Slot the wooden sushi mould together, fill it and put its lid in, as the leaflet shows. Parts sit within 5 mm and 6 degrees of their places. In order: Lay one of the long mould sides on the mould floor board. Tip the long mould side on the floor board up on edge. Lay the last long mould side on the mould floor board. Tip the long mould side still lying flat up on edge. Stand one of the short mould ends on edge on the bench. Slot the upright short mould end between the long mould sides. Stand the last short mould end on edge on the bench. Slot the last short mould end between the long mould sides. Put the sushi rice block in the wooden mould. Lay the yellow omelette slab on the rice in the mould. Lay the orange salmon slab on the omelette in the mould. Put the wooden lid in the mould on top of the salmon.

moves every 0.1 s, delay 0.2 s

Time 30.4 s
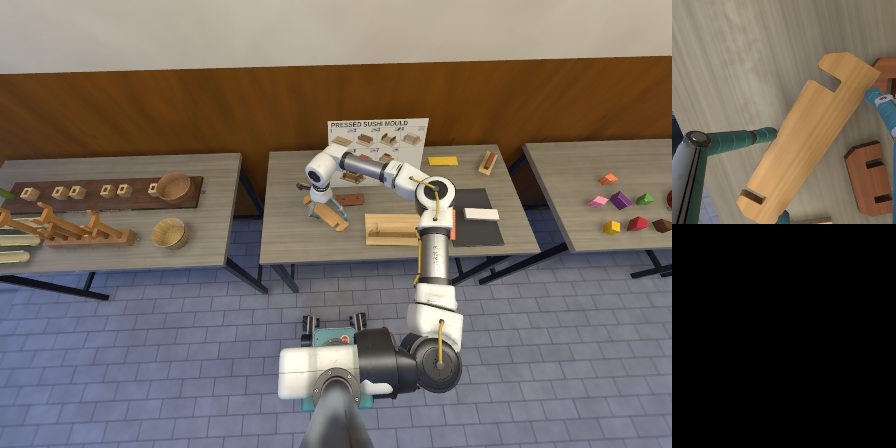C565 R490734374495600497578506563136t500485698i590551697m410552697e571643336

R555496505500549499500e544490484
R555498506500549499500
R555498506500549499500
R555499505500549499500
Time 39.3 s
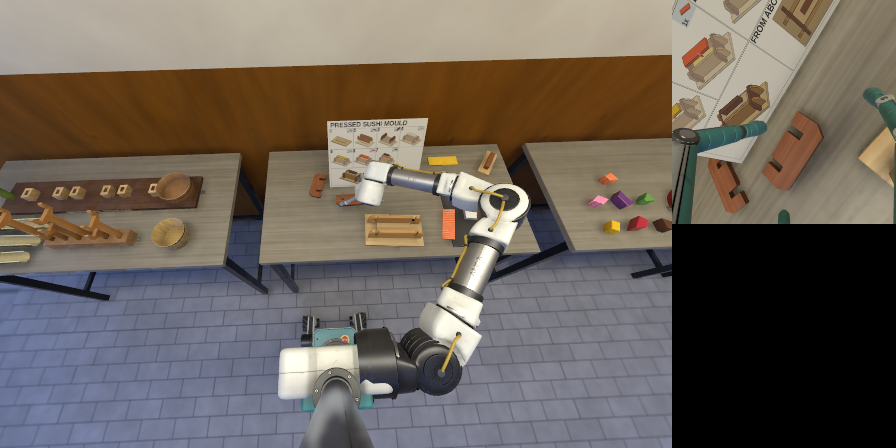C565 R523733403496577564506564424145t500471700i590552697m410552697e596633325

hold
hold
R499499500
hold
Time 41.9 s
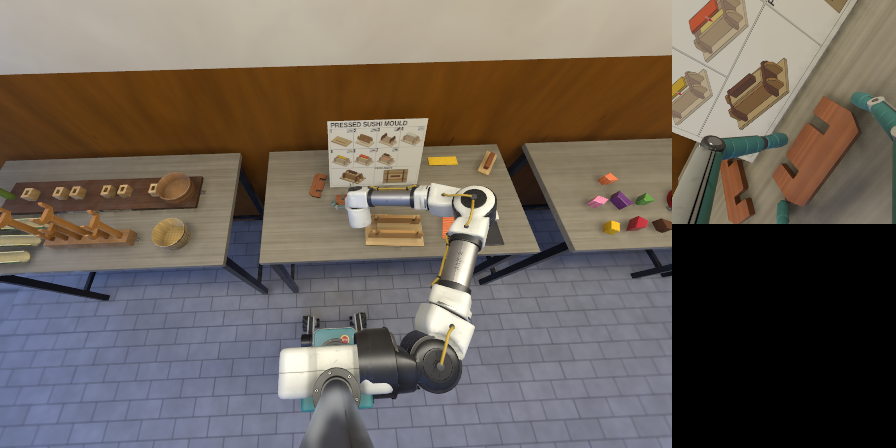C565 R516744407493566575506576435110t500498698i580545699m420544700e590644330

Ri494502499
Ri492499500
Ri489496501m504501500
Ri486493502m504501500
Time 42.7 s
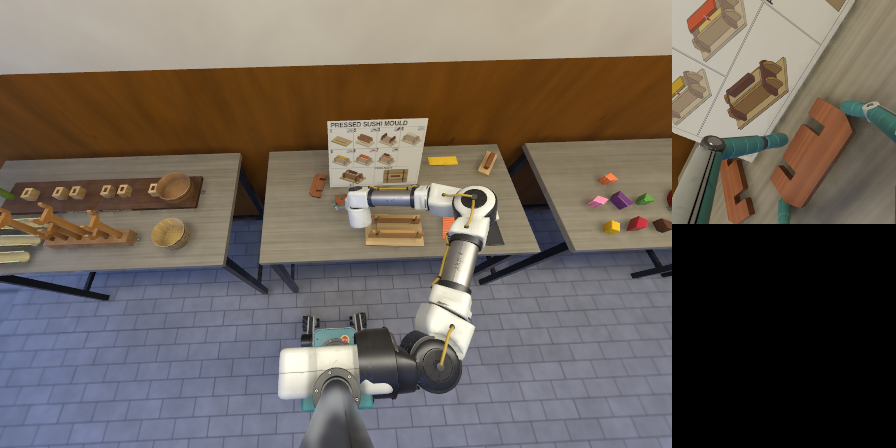C565 R517745407493566575506575435097t500498698i566537700m425543699e590644330

Ri503504500
Ri504509499m506501500
Ri504511497
Ri502510496m505501500
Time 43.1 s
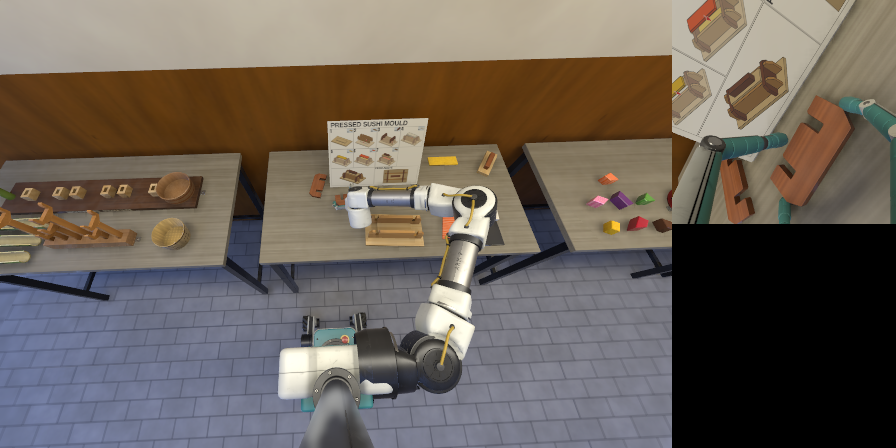C565 R516745407493566575506575435099t500498698i571540701m428543699e590644330

Ri500507496m504501500
R500499499500501500500i498503497m505500500
R500496500497505500500i494498500
R501492501493510500500i491492503m505501499
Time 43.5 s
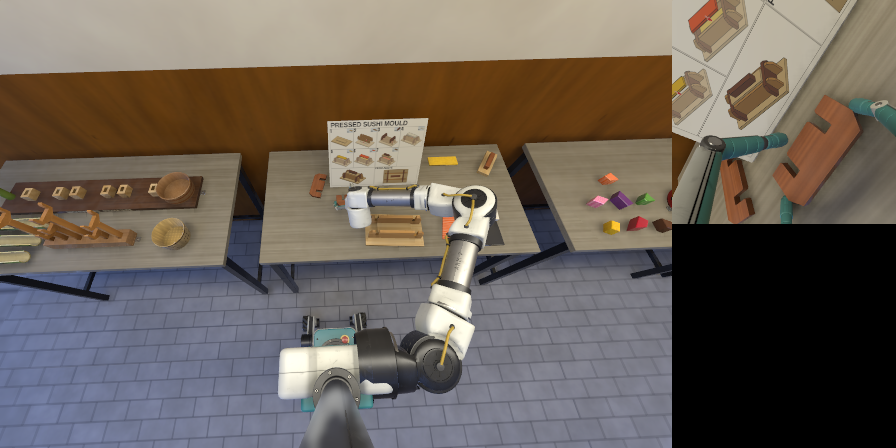C565 R517744407493566575506575435101t500498698i573546696m431544698e590644330

R501490503487518501500i493489505m506501500
R502491504480526502500i497490505m506500500
R503494504475533504500i496492505m507499500
R505496505472537507500i493497504m506499500
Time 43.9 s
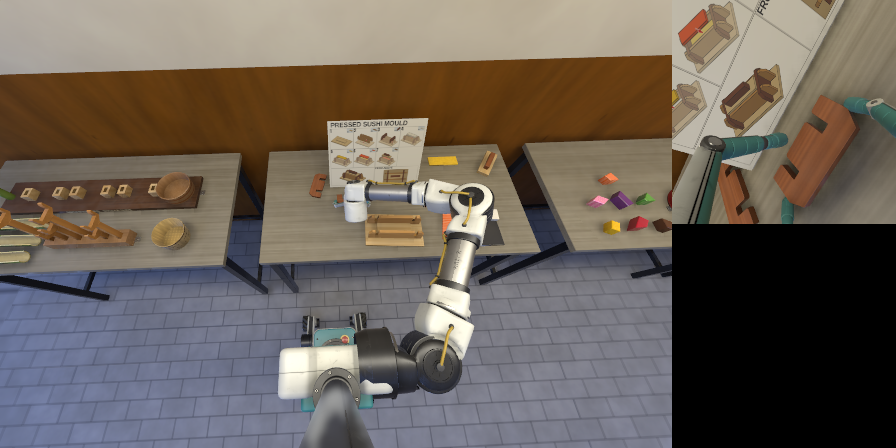C565 R518743407505574567494568426098t500498698i572537700m431546697e586642331

R506497505472538510500i489503503m506500500e474512510
R507497504473538513500i487509500m506500500
R507498503475538516500
R508500502476539519500
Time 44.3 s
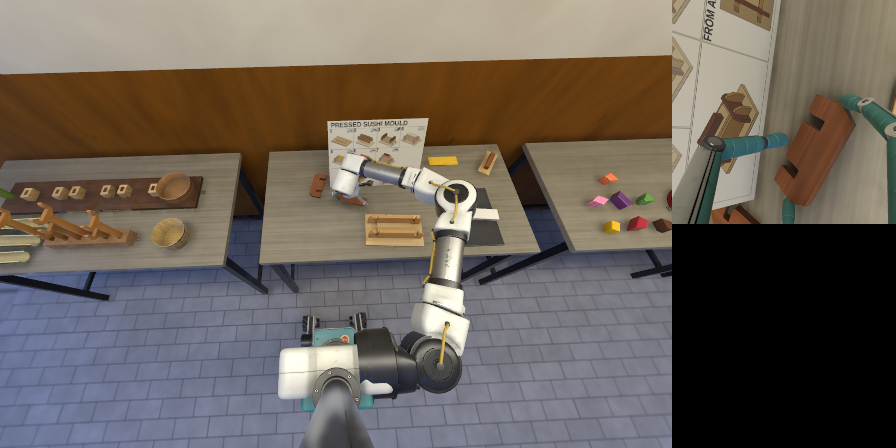C565 R522744407519591537457541420098t500498698i570539702m430547696e577645335

R509501501479539521500
R509503499481539523500
R510504497484539525500
R510505494486539526500
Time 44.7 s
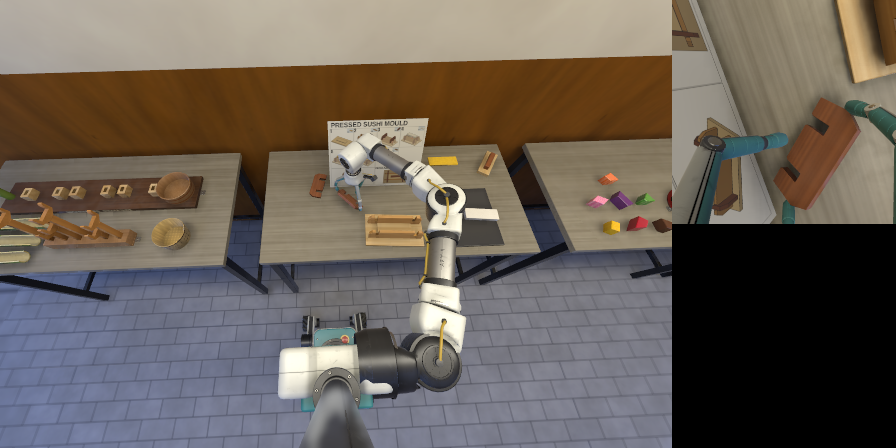C565 R524745406507600506420510440100t500498698i569544700m429548695e576653335

R509507492490539528500
R508508490492539529500
R507509487496538530500
R506510485499538530500
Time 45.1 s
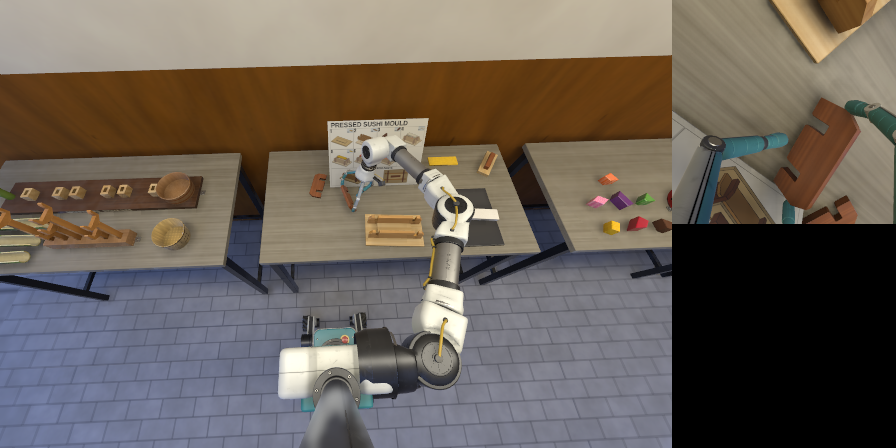C565 R525747403478597496405477480100t500498698i569544700m429548695e588662331

R505510483502538529500
R504510483504537528500
R503507485505531523500
R502505488505524518500
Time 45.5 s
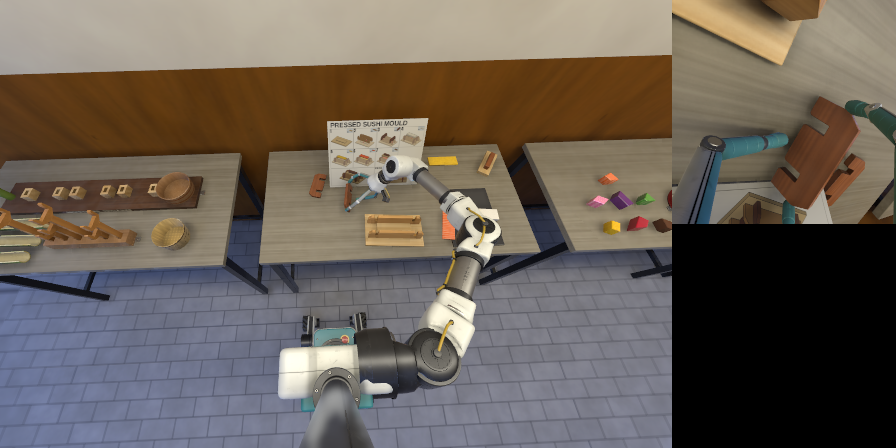C565 R524750400449585512416448518100t500498698i569544700m429548695e608672317

R500501492504515511500
hold
hold
hold
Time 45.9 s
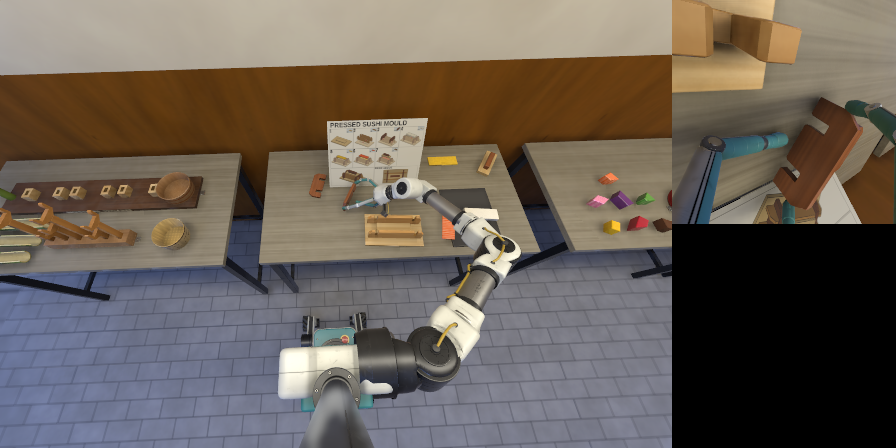C565 R524751399441576527431435532100t500498698i569544700m429548695e617676308

hold
R499504498
R500507499
R499507499
R499504499
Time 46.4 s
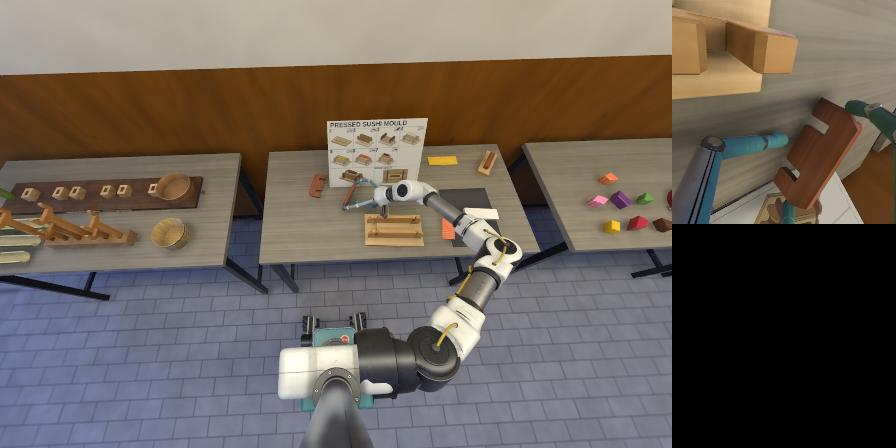C565 R524752398441575528432434532100t500498698i569544700m429548695e617676307

hold
hold
Ri501490499
Rt500498501i503486498
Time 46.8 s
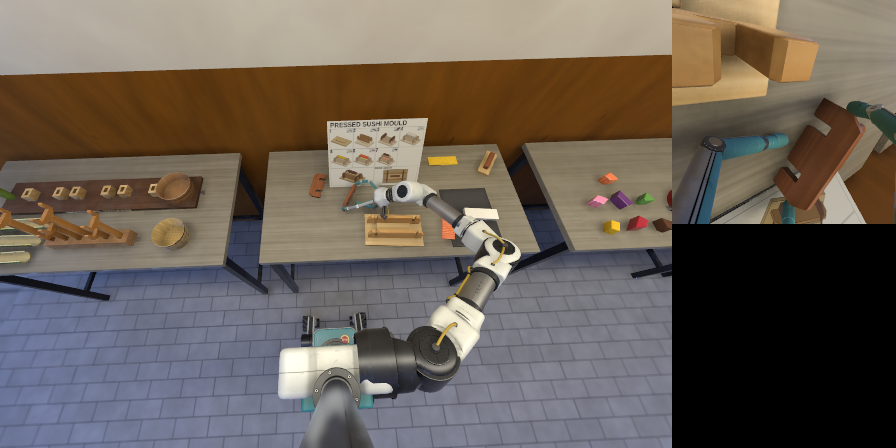C565 R524753399440575528432434532101t500499697i569546700m429548695e617677307

Rt500497502i506499501m495502501
Rt500496502i493505504m494502501
Rt500494502i486509505m492501500
Rt500493502i498509500m496501499
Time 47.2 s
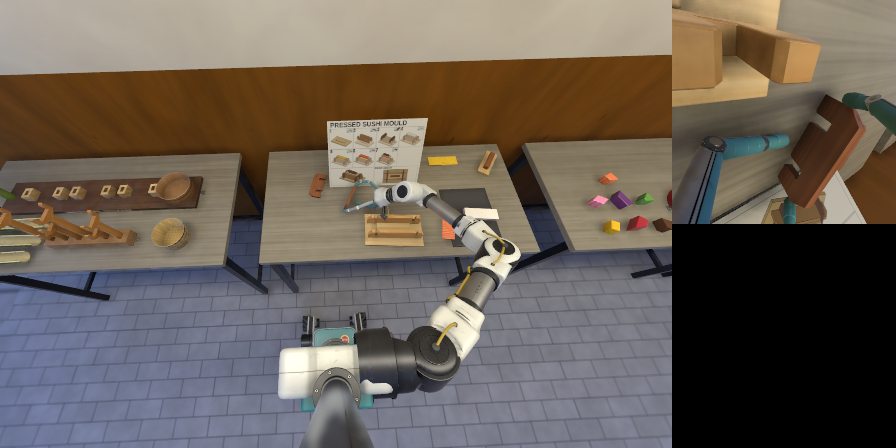C565 R524753399440575528432434532102t500500697i576540699m429548696e617677307

Rt500492502i507507498m499501499
hold
Ri505500499
Rt500493503m501500500
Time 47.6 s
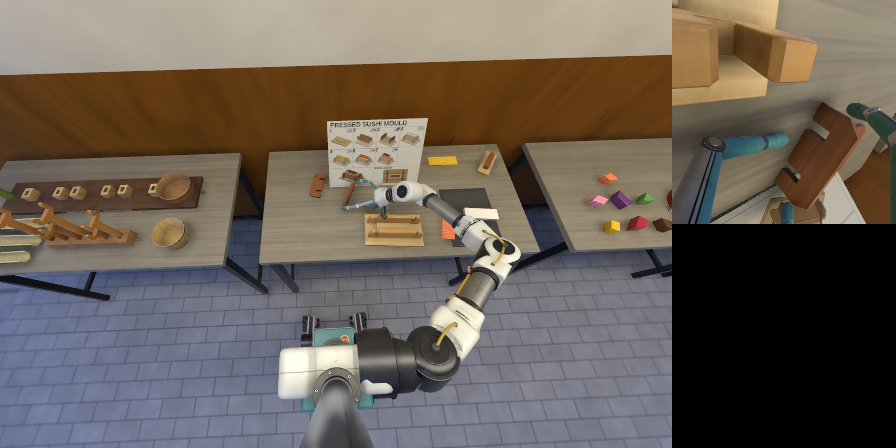C565 R524753399440575528432434532108t500498697i573550701m424550695e617677307

hold
Rt500494503
hold
Rt500495503
hold
Rt500495502
R498500499t500495501
R494496502497498495500t500494500
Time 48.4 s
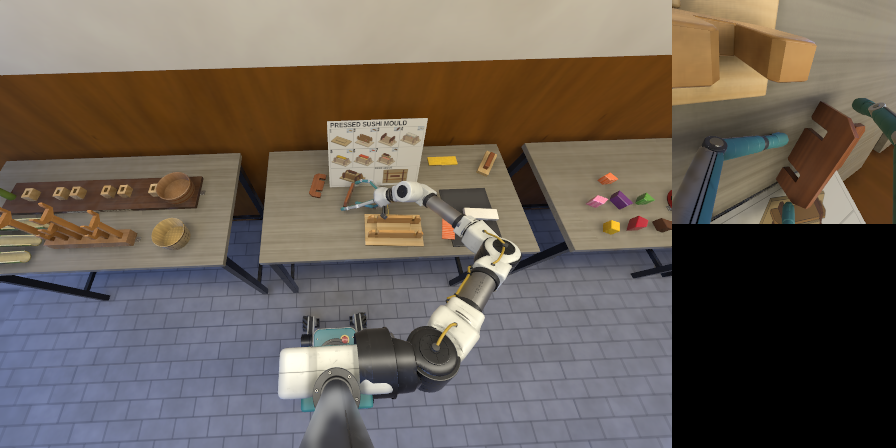C565 R524753399440575528432434532109t500499698i575550700m425550695e617677307

R490490506495496489500
R485483510492494482500t500495500
R482478513491494478500t500499500
R483477512492494478500t500504500i501499500m499499502
R486479510493495481500t500505500i502498500m500496503
